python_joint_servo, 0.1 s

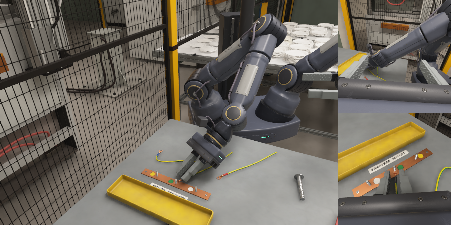R joints -61 63 -73 117 139 -21 111, 482 -319 25, 37 -73 -57, -89 -45 0, 18. L joints 17 30 27 89 51 90 69, 416 40 251, -37 -93 -7, -93 37 -1, 110. Torso joints 416. Camera 1031 -369 543, -87 3 -49, 6 100 -5
right.servo_j([-1.059, 1.099, -1.278, 2.034, 2.419, -0.359, 1.933])
right.gripper.move(0.018)
left.servo_j([0.305, 0.524, 0.466, 1.557, 0.883, 1.563, 1.210])
left.gripper.move(0.110)
torso.move(0.416)

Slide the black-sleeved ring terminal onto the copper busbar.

right.servo_j([-1.112, 1.022, -1.308, 2.051, 2.375, -0.382, 1.872])
